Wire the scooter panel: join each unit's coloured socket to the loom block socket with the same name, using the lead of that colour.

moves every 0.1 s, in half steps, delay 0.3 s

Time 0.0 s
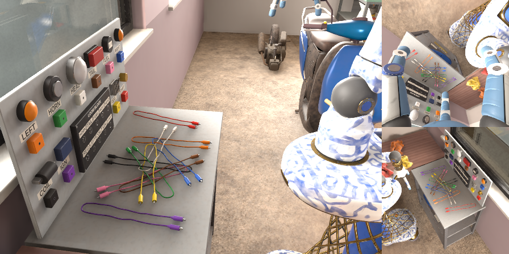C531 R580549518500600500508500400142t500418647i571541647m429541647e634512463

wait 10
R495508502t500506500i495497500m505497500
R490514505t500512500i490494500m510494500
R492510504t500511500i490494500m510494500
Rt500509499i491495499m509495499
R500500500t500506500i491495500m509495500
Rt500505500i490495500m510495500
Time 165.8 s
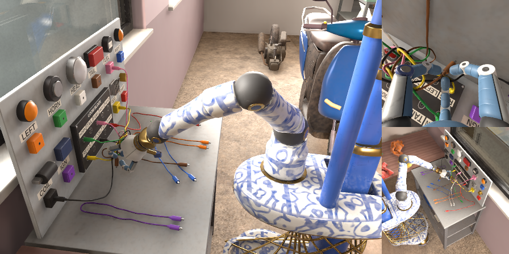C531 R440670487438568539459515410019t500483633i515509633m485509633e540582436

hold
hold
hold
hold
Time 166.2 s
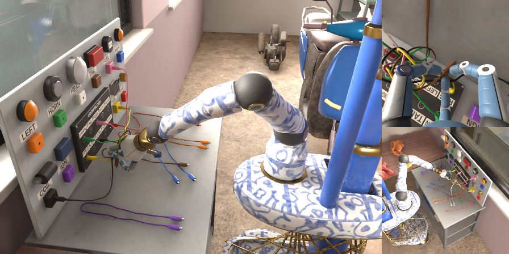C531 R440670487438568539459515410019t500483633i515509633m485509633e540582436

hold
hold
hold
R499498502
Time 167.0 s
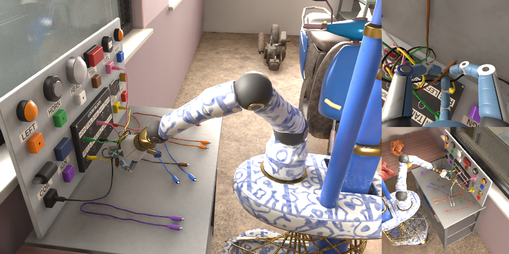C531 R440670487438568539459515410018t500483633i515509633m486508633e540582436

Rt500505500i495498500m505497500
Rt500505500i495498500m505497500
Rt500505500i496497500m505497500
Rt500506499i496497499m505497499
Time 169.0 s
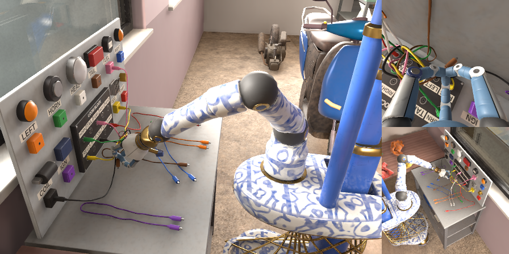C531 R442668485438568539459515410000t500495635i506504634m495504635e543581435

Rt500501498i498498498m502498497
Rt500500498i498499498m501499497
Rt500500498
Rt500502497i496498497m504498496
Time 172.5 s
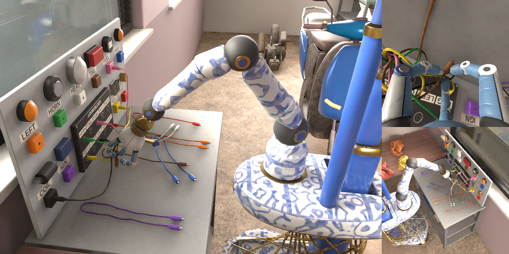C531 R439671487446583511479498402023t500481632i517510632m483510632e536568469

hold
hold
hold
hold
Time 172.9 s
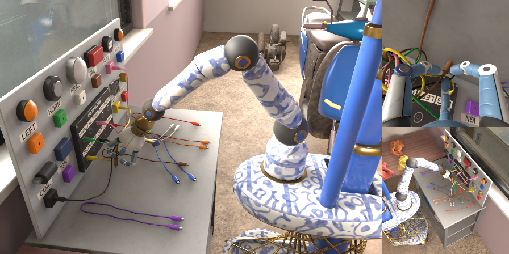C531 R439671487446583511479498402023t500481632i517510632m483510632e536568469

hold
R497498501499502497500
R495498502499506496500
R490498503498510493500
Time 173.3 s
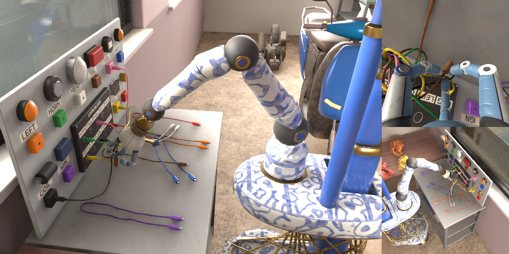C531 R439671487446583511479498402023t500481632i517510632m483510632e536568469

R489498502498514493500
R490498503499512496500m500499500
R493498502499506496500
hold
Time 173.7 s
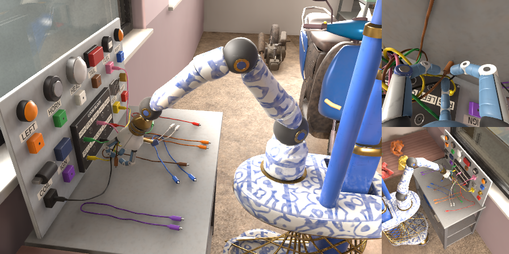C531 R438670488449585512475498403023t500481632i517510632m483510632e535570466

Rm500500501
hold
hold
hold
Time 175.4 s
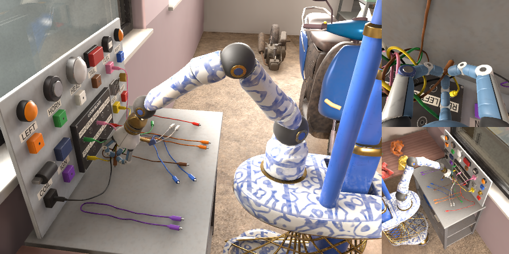C531 R437670488452587514469499405009t500487632i511507632m490506632e533572464

Rt500505500i496497500m505497500
Rt500506499i501500500m501499499
Rt500506496i495497496m507495495
Rt500506495i493496495m508494493
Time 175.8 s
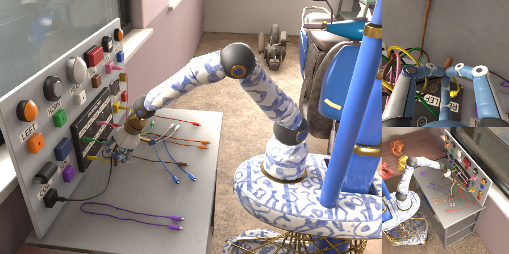C531 R437670488452587514469499405003t500490634i508505633m493505634e533572464

hold
R497502501
Rt500507495m509493493
R496502501i494497496
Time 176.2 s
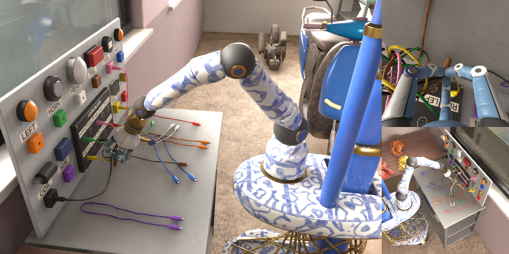C531 R437670488452587514469499405000t500492634i506503632m493506634e533572464

R496502501i493496495m510492492
R495502502t500508494m511492491
Rt500509494i492496494
Rm512491490
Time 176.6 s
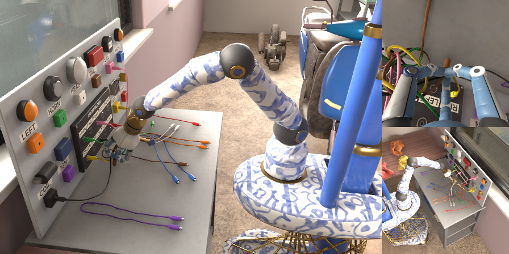C531 R436671489452587514469499405000t500491634i505503632m493506634e533573464

R500500500t500509493i492495493
Rt500510493i491495493
R504500499m513491490
R513498498i491495492
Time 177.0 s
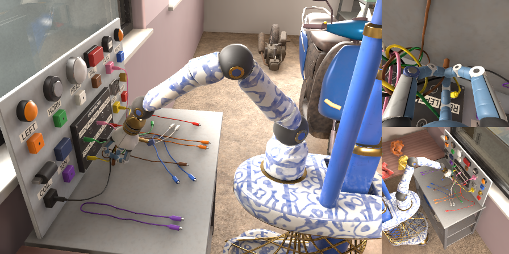C531 R436671489452587514469499405000t500492634i505503632m493506634e532573464

R525494496m513490489
R536492496i490494492m514490489
R540492495t500511492i490494491
R540492495500502500500m514490488
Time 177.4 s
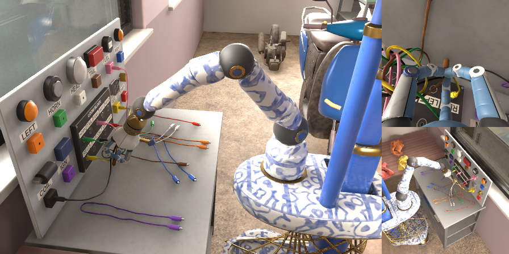C531 R437671489452587514469499405000t500492634i505503632m493506634e533572464

R532494494i489494491
R516496497m515489488
hold
Ri489494490m515489487
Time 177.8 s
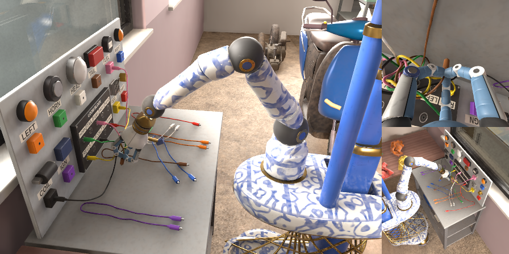C531 R446669487452586514469498405000t500492634i505502632m493506634e541567463

Rt500512491
Ri488494490
Ri488493489m516489486
hold
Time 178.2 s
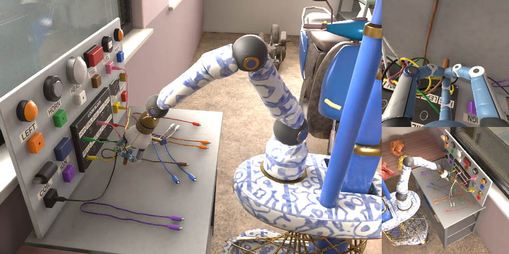C531 R447669487452587515468499405000t500492634i505502632m493506634e541567463

Rt500513491
Rt500513490i487493488m517488485
hold
Rt500511491i489494490m515489487
Rt500508495i494496495m510492492
R504494501500502500500t500509494i492496494m512491491
R512486502497506501500i492495493m512491490
R517480500493522508500t500510493m513491490
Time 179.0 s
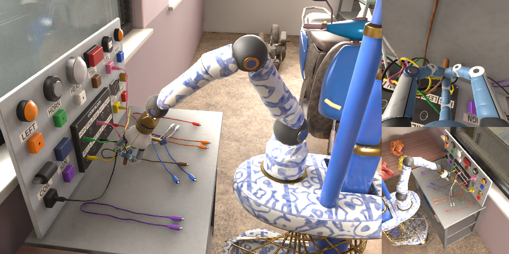C531 R447669487452587515468499405000t500492634i505502632m493506634e541567463

R515476499486548514500i491495492m513490489e528502446
R513476498480570521500i490495492e525516418
R511476498476584525500t500512491i489494490m515489487e525532401
R509476499474588531500t500513490i487493488m517488485e521546393
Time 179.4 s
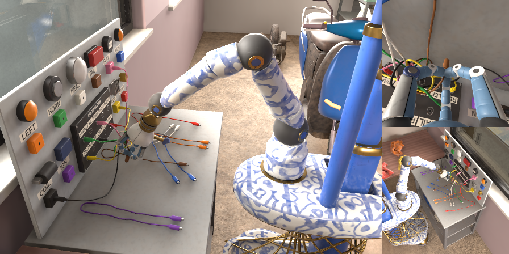C531 R449666488451585517458494410000t500492634i505502632m493506634e544565462

R506476496475590536500t500515489i485492486m519487483
R506476496477584536500t500516487i483491483m520486480
R505478498478580539500t500517486i482490482m522485478
R504478499477576541500t500513489i486492486m518487483
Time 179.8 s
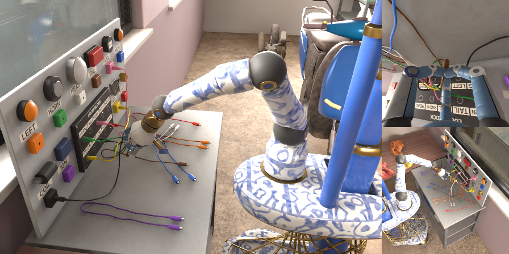C531 R451661488450580533418468453000t500492634i505503632m493506634e549571443

R503478499479570541500t500514489i485491486
R503478499480566544500t500515488i483490484m520486481
R503478499480560544500t500517486i482489481m522485478
R502478501480554546500
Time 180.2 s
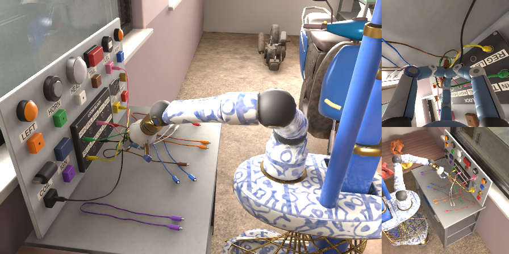C531 R452655488452572550423438516000t500492634i505503632m493507634e552591419

R499478502481548548500e506570466
R496480501481542548500e506562472
R494480500479534548500e507546479
R490482503476526549500
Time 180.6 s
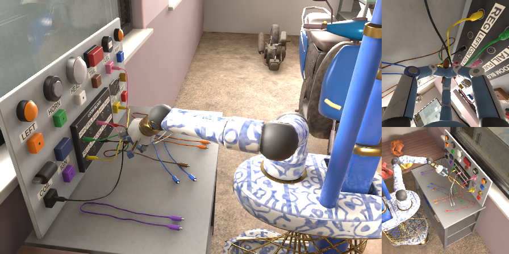C531 R452651488452565558455424548000t500493634i505503632m493507634e553602412

R487486502476520549500
R484490503474514550500
R480494503470508549500
R482496504470502542500
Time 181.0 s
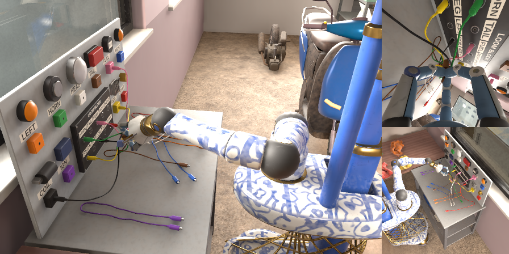C531 R449646488442556560500427568000t500493634i505503632m494506634e555612408

R485498505476498532500e507418534
R490500503481498525500e502436530
R492500504479498522500e495498502
R488502504472494526500
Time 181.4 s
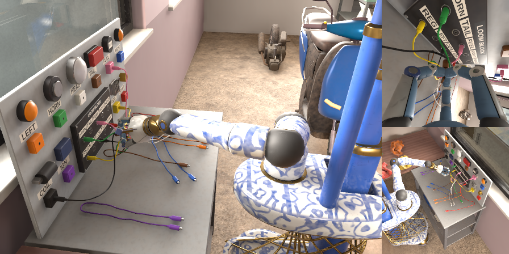C531 R445645489428547552523446581000t500493634i505503632m494506634e556601412

R480500502462486535500
R475498504455482537500
R475496506451478536500
R470498506456480529500
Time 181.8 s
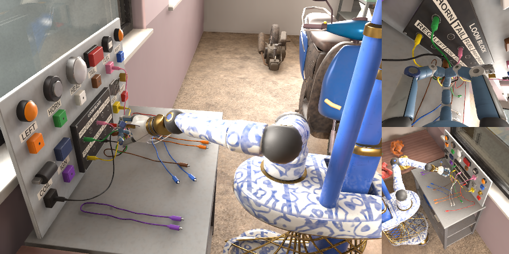C531 R443646489420543542528464589000t500493634i505503632m494506634e555603411

R466498507465482520500
R466500507477488511500t500515488i484491485m519486482
R473500505t500514489i485491486m518487483
R483500500t500515488i484490484m520486481
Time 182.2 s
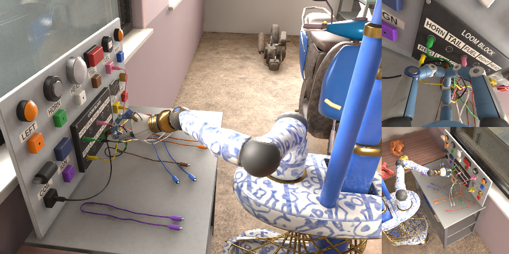C531 R436645490407532516518503598000t500493634i505503632m494506634e541614414

Rt500517486i482490482m521485479
Ri482489481m522485478
hold
hold
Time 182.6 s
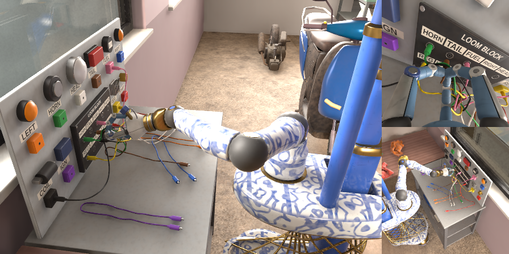C531 R432645491406531513516507598000t500493634i505503632m494506634e538613416

hold
hold
hold
R496498505499500504500
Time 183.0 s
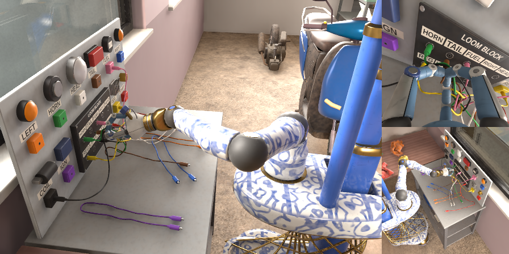C531 R432645491406531513516507598000t500493634i505503632m494506634e537613417

R491498507500500506500
R489500507500500506500
R490500505500500506500
R492500504501500504500
R492500504
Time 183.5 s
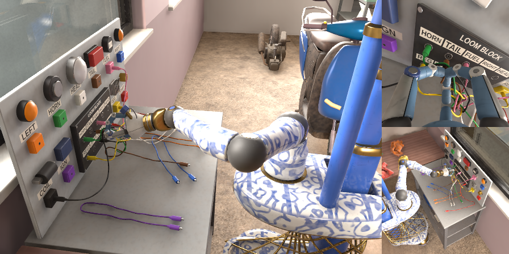C531 R431645491405529513516508598000t500493634i505503632m494506634e536615417

R491500501
R491500501
R491498501
R489498502
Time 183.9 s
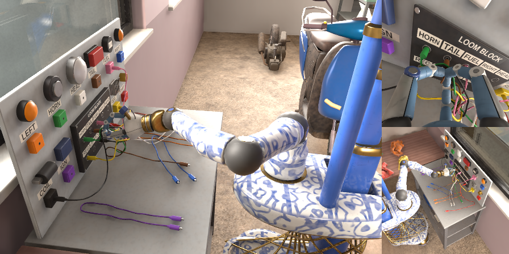C531 R429645492404526513516508598000t500493634i505503632m494506634e535617418

R487500502
R485502501
R487502502e492510504
hold
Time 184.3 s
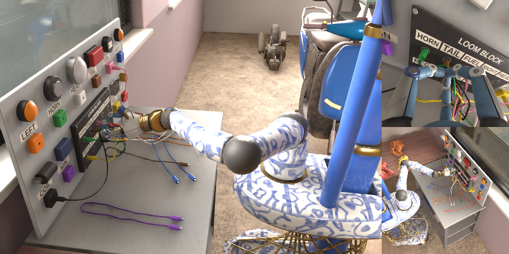C531 R428645492404526513516508598000t500493634i505503632m494506634e534617418

hold
hold
R485502501
R480502502
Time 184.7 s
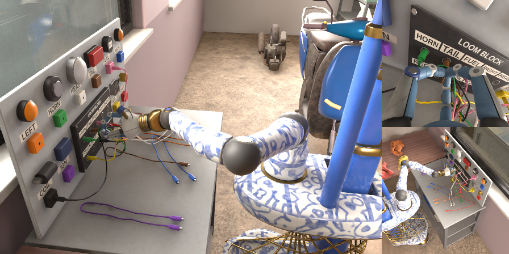C531 R427645492404526513516508598000t500493634i505503632m494506634e533618418

R478502503
R475504504
R471504505
R466504505
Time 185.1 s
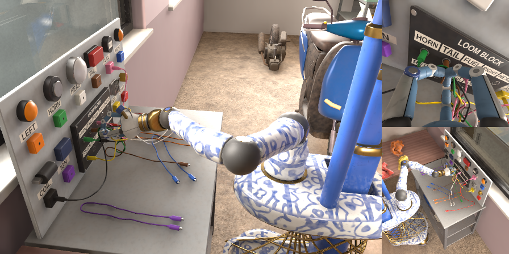C531 R427644492404526513516508598000t500493634i505503632m494506634e533618418

hold
R471506503i482489483m522485480
R483504500
R492500499
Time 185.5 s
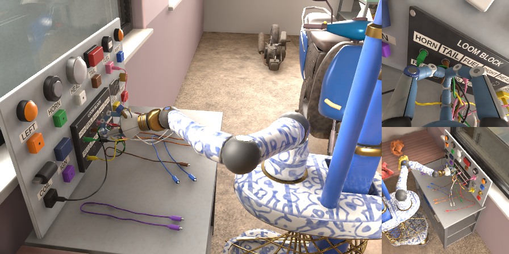C531 R426644493404526513516508598000t500492633i505503631m493507633e532617419

R499500497
R503500497
R504500499i482489482
hold
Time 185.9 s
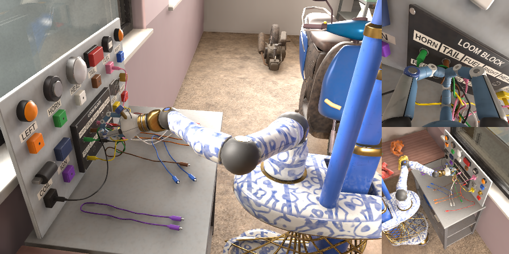C531 R426645493404526513516508598000t500493633i505503632m493507634e533618419

Rm522485478
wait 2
Rt500511490i487493487m515488485
Rt500500495i499499495m503495493
Rt500493499i508504500m494501498
Rt500492499i509506501m493502499
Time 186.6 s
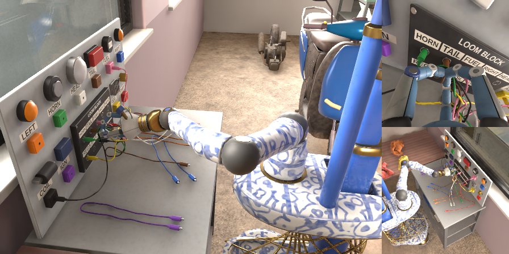C531 R427645492404526513516508598000t500493634i505503633m494506634e533617418

Rt500493500i510506502m492502500
Rt500495500i508506502
R500500500t500496501i507505502m495501500
Ri506504503m497501501
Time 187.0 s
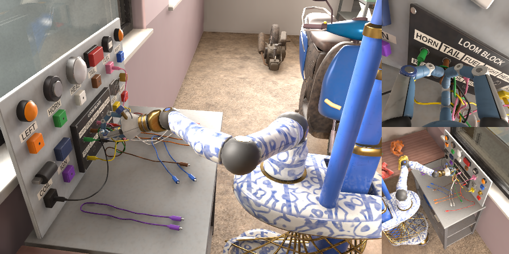C531 R427645492404526513516508598007t500487632i509504631m490507632e533617418

hold
R504498501t500499502
R515496499t500500502i504503503m499500501
R529494495503498499500i503503503m500500501
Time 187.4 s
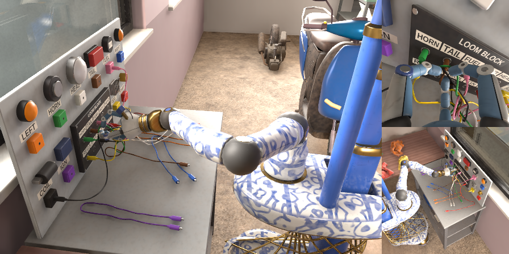C531 R427645492404526513516508598018t500483632i514508631m485508632e534617418

R550490490514494490500t500501501
R567486485526490480500t500501499m501500500
R567484479541482468500t500502499i501501502m502500500e543476481
R556488473553472459500i498498499e534480487
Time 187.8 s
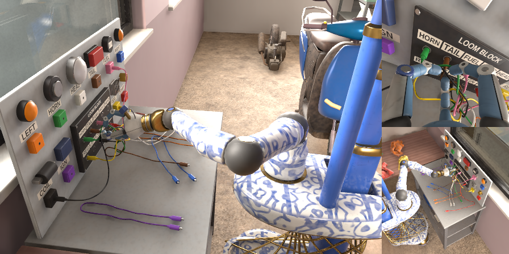C531 R432644491405527513515506599019t500483634i515509633m485508633e538616416

R547490470555466458500i497497498e529480491
R544490467553462457500i497498498e521486495
R538492465551458457500
R536494464549454458500
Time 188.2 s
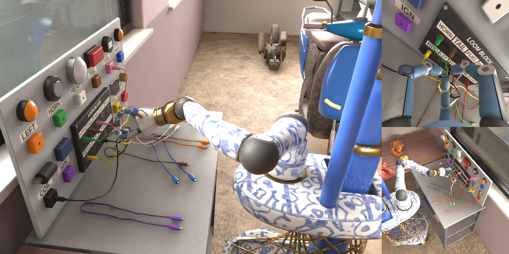C531 R443642487410542510501478598018t500484633i516510635m486508633e544612413

R535496461546450459500
R534498459542446460500
R530500458539444461500e498488506
R528500457537440462500e495486509
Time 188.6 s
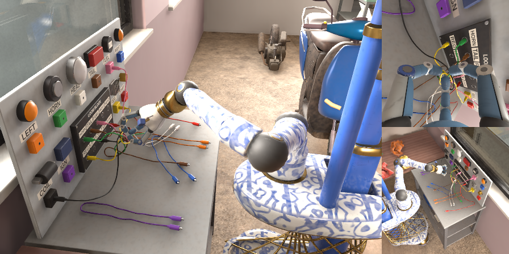C531 R452641480424565505462450578015t500485633i514508633m486508633e548610411

R529502455532438463500e493480513
R526504456528436463500e493478513
R524506456523434464500e490478516
R524508456518432466500e490476518
